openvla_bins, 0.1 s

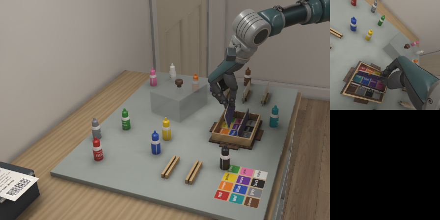R 175 -19 1058, 29 88 38, -81 1 59, 0, tips 13 39 124, 23 49 125, 6 54 125, -10 43 55, -22 42 51. Base. Camera 596, -5 -87 -48

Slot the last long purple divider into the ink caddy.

128 128 128 129 132 130 0 128 128 128 128 128 128 128 128 128 128 128 128 128 128 128 128 128 128
